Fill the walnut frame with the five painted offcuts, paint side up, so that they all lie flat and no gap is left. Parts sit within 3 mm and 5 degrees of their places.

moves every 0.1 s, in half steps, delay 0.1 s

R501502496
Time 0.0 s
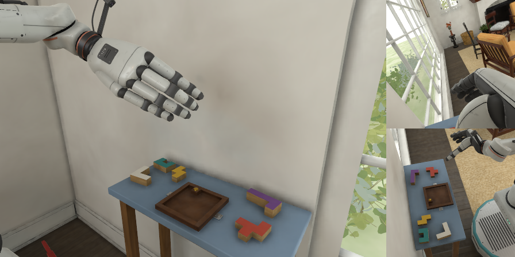C518 R488520391569559542549504413136t521485675i530648677m506649678r482650673l460647646e373497301

R500502500i499500500m500497500
Ri497500500m500473498r500485502l500497502
Ri494500500m501437479r501441491l502469509
Ri493500499m502422446r502416458l509424494
Rm503443438r503427424l511413455
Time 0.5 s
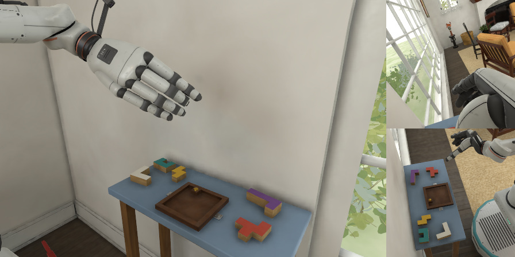C518 R488520392569559542549504413119t521484675i526648677m506602667r483610671l461628653e373497301

Rm502475455r501465432l506443432
Rm501495482r501493463l502483450
Rm500498491l501500480
Ri499501500m500500493r501501497l501501493
R508506496500498500500t500506501i499496500m500500495l501501495
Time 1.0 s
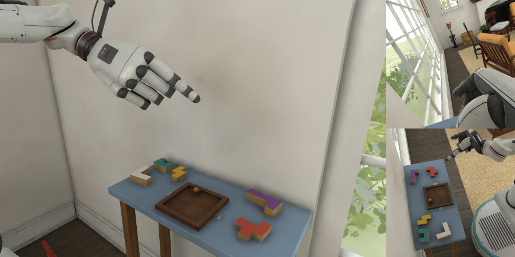C518 R488520391569559542549504413097t521484675i522643678m508562609r485557595l470554590e373497301

R517510498499492502500t500511501i500490500
R533522501496484505500t500513501i500488500
R550534502495478506500t500513500i500489500
R563544505492472509500t500513500i500488500
R567550506488468511500t500513500i500488500
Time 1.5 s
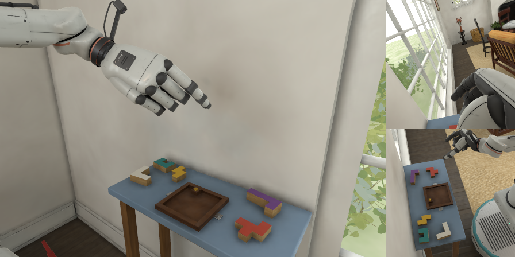C518 R496526393561563548560504420074t522500677i521629678m508562606r486557593l470555585e369497304

R567550503484466510500t500513500i500489500
R564550500482466509500t500512500i500495500
R561552498484468507500t500509500i500495500
R557552497483468505500t500503500i500496500
R550554492483468502500t500499500i500499500
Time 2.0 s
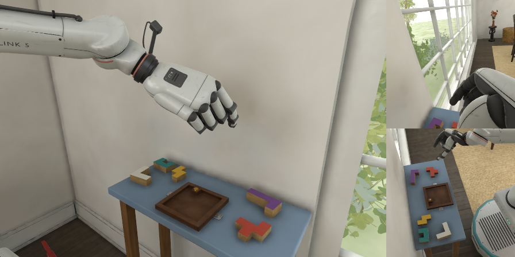C518 R512540395538576553582500442049t522518677i521616678m508562606r486557593l470555585e370494318

R546556488483466499500t500508499i500491499m500500498r500500499l500500498
R540556486486468499500t500502500i500499500m501500500r500500501l500500499
R533550485488470498500t500508500i500492500m500500499r500500499l500500499
R527546486491472498500t500497500i500504500m500500501r500500501l501500501
R520538485494476498500t500498500
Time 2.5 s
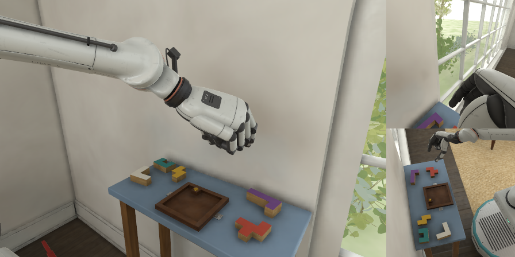C518 R521554393521583551595494470041t522523676i521609678m509562605r486557593l469555584e379491327

R515532484494480498500
R514528486496484499500
R513528487496484499500
R513530487496482499500
R510530488496482499500
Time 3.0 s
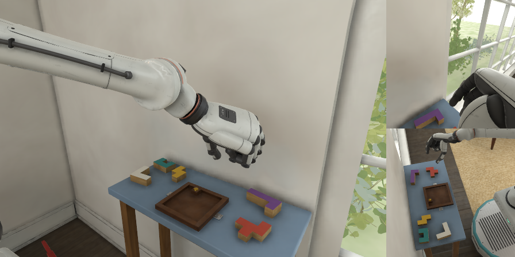C518 R524562391513586550599492488046t522520676i521614678m509562605r486557594l470555585e385490330

R510530488494482498500
R509532486494480498500
R511540483496474499500
R515546481496470499500
R517550483494466501500
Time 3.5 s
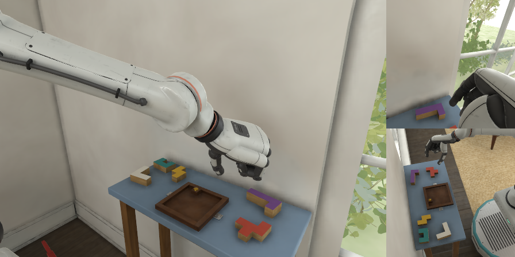C518 R527571388503588547599491510046t522520676i521614678m509562605r486557594l470555585e394490332

R515550481496464502500
R517552483497462503500
R517552483499464504500
R517552485498464506500
R517550485497464503500
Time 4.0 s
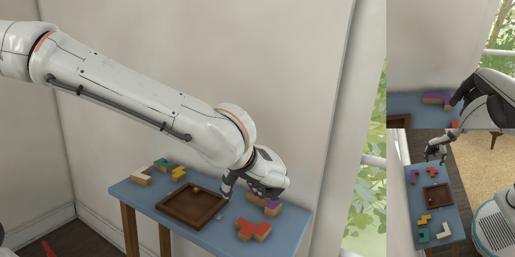C518 R530585384486590541590495543046t522520676i521614678m509562605r486557594l470555585e414493332

R520552488496464502500
R522552489496466502500
R519550492497470500500
R516546493498478499500
R509532495498488499500
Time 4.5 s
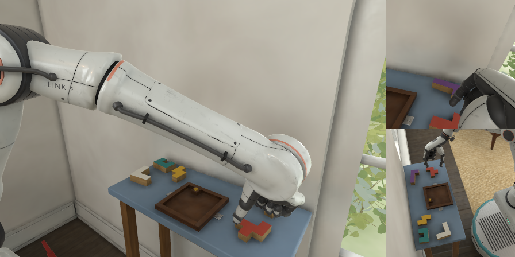C518 R534598381473591531572498569046t522520676i521614678m509562605r486557594l470555585e435501332

R504522495
R503510497501498498500
hold
hold
hold
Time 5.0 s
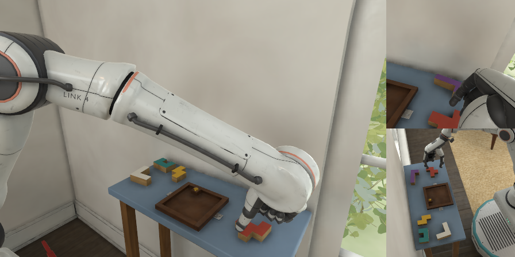C518 R535602381472591530569498572046t522520676i521614678m509562605r486557594l470555585e440504331

hold
hold
R502502494
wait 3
R500506500
R500512503497500500500
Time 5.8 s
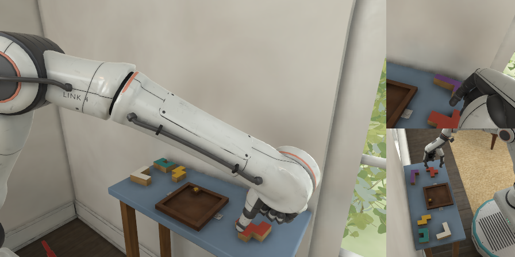C518 R535602380472591530569498572046t522520676i521614678m509562605r486557594l470555585e440504331

R499520504
R499528502
R500536500500498500500
R501538498t500504500i500497500
R501536498i500495500
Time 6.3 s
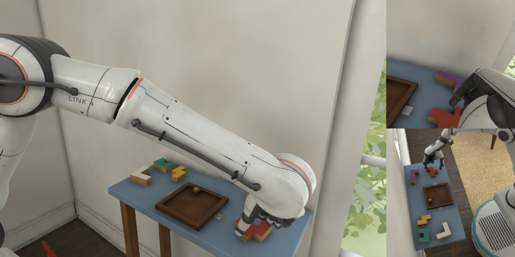C518 R535608381472592528569499573046t522520676i521614678m509562605r486557594l470555585e442506332

R500526497
R500514497t500508500i500493500m500500499r500500499l500500499
Rt500501500i500499500m500500501r500499500
Rt500507499i500493499m500500499r500500499
Rt500497500i500502500m500500501r500500501
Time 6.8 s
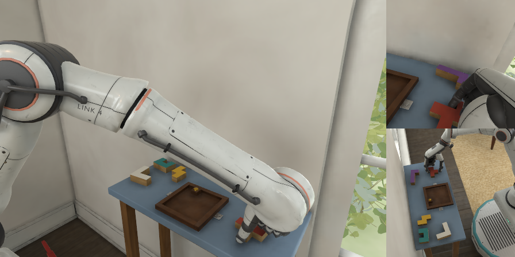C518 R534613381472592528568499573035t522527676i522606678m509562605r486557593l470555584e444507332

Rt500502500i500499500l500500501
Rt500503501i500497501
Ri500496500
Rt500504500i500496500l501500500
Rt500502500i500499500m500500499r500500499
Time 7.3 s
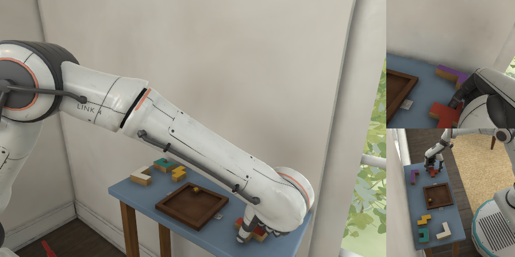C518 R534613381472592528568499573032t521530677i522604678m509562606r486557594l469555585e444507332

Rt500504499i500496499m500500496r500500496l501501497
R501500498m500499495l501500496
R500490497500502500500t500504499i500495499m500500495r500500496
R497476500500504500500m500500495r500500496l500501496
R489466504500510500500r500500496l500501497
R480464509500518503500m500501496r500501497l500501497
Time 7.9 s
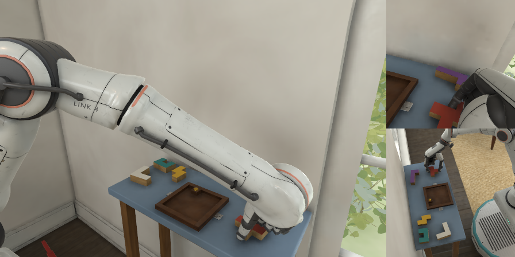C518 R534611382472592528570499572031t521530676i521603678m509562599r486557589l470556581e442506332

R470478514499526504500
R465492518495532506500r500502498l500501499
R462500521494534508500
R461500523494534508500
R461502523494534508500
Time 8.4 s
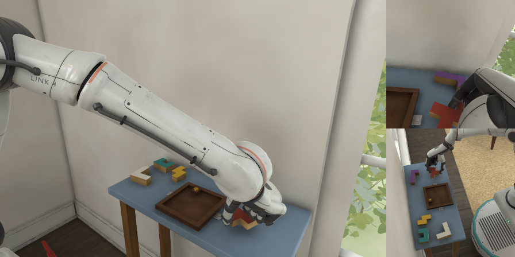C518 R526605387476591533585504552031t521530676i521603678m509563596r486559585l469557577e427497334

R461500523493534505500
R460500521493534502500
R460500521493534499500
R466500516494528498500
R476500511497520497500
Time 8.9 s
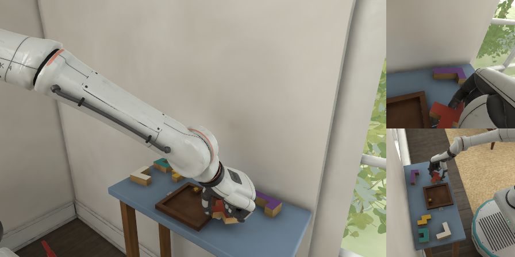C518 R516605394484593534597509521031t521530676i521603678m509563596r486559585l469558577e409492336

R481502508497516500500
R481502508497516500500
R481502508497518500500
R480502509498518499500
R480502509498518499500
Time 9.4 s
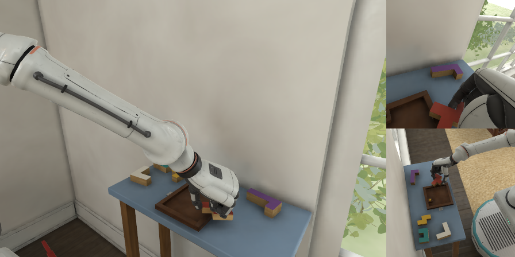C518 R510605397492594534600508502031t521530676i521603678m509563596r486559585l469558577e400490335

R481500508498518499500
R481500508497518500500
R481500508498518499500
R481500508498518499500
R480500509498518499500
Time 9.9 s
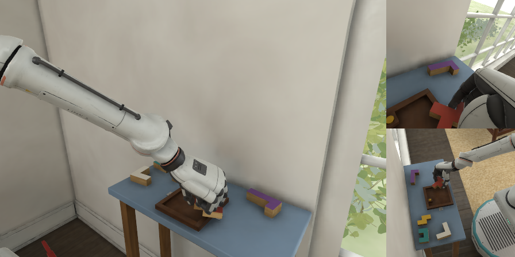C518 R504605401499594533599506485031t521530676i521603678m509563596r486559585l469558577e395490333

R476500514501524496500
R469500516502528494500
R465500518503530493500
R462498521505534491500
R462500521503534493500
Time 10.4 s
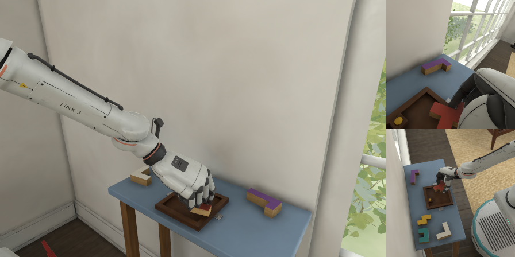C518 R497604406512594533593501463031t521530676i521603678m509563596r486559585l469558577e392490332

R465502521504530495500
R473502517503524497500
R482504509500516500500
R490508502500508503500
R498512499
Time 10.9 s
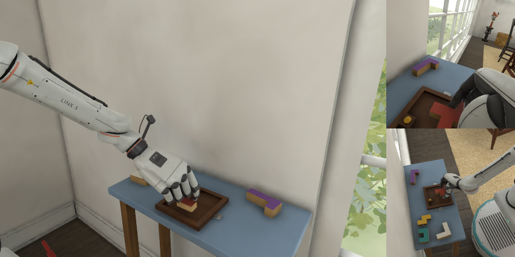C518 R489604411526592530580497441031t521530676i521603678m509563596r486559585l469558577e394490335

R500516497
R501516496
R501510496
hold
hold
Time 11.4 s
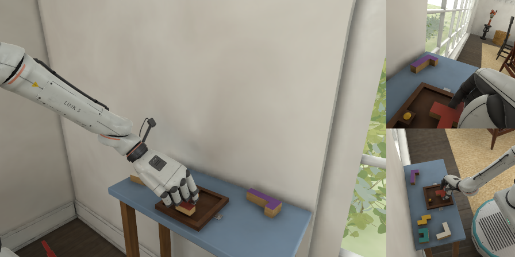C518 R489607411525592530580498440031t521530676i521603678m509563596r486559585l469558577e395490337

R502504504500500503500
R502506507
R502508504
R501508498
R500510497
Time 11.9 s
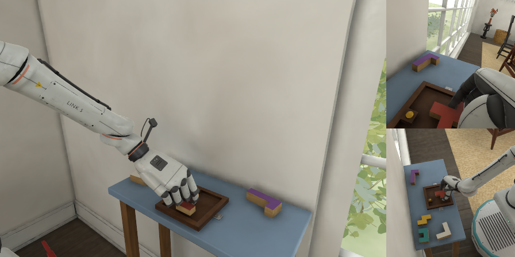C518 R489608412524592530580499440031t521530676i521603678m509563596r486559585l469558577e396490338

R500514497
R498516496
R499514494t500502500i501498500
R501510496t500501500i500499500
Rt500499500i500501500m500500501
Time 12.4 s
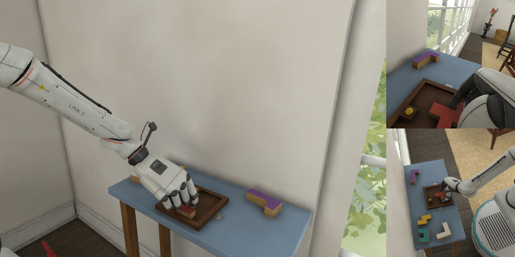C518 R488611412524592530580499440031t521531676i521603678m509563596r486559585l469558577e397491340

R498502499t500498500i500502500
Rt500497500i500502500
R498502499t500497500i500502500
Rt500496500i500503500r500500501l500500501
Ri500502500m500499504r500500503l501499503
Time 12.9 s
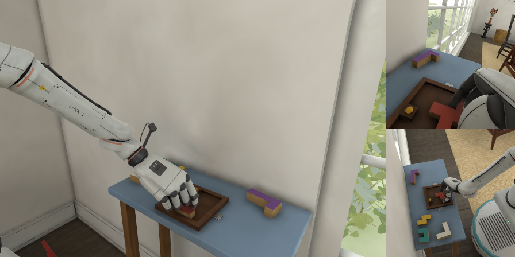C518 R488611412524592530580499440035t521528676i521606678m509563596r486559585l469558577e397491340

Rm500499506r499500504l501498504
R500498497i500501500m500500507r499500504l501498504
R501486498t500499500m500500505l501499504
R502474501500496500500r500500503l500500503
R502468507500490500500
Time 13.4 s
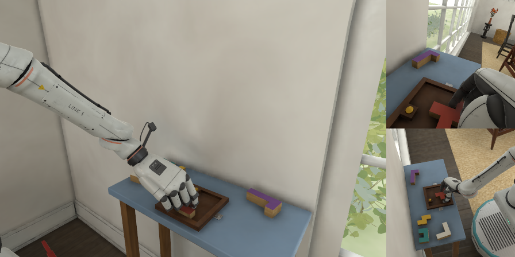C518 R488610412524592530580499440039t521525676i521608678m509562604r485559590l470555582e397490339

R501468514499482502500t500497500i500503500m500500501r500499502
R500478523497474503500t500495500i500505500
R500492528498468506500t500496500i500504500r500499501
R500500531497466507500r500499501
R502498532495466509500
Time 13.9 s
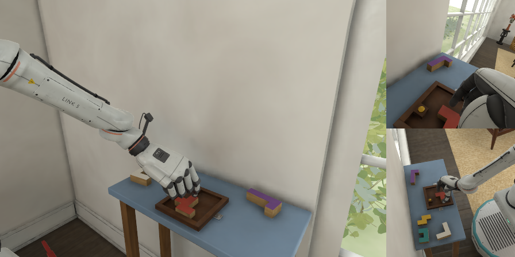C518 R487604418516593532590500457045t521520676i521613678m509562605r486558593l469556584e394490335

R501498534497464507500
R502498532499464507500
R500498531501464506500
R500498531502464504500
R499498533505464504500
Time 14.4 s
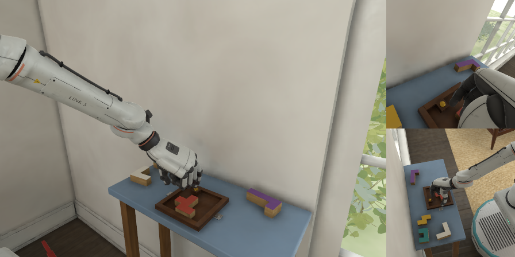C518 R486603428499595531599505488046t521520676i521613678m509562605r486557594l469556584e396490337

R499498533506464502500
R500498531506466502500
R500498528503468503500
R501498524503472503500
R501498518504478501500
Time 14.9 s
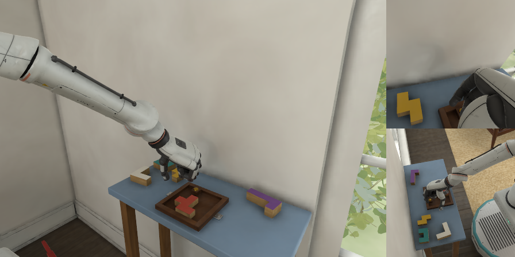C518 R485603438486594530597507521046t521520676i521613678m509562605r486557594l469556584e400491340

R501500514503482503500
R501500514503482503500
R501502518506480502500
R500500523507476501500
R500500526508470499500
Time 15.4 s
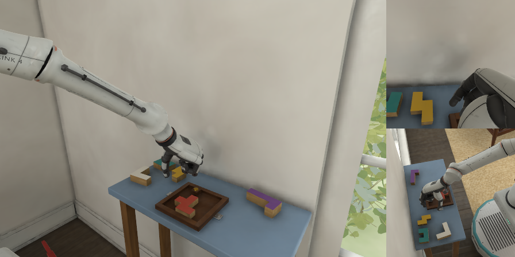C518 R485602444479593529591508540046t521520676i521613678m509562605r486557594l469556584e404492343

R499500527510468498500
R499500527511468496500
R499500530511466496500
R499502530510468498500
R499508527507472498500
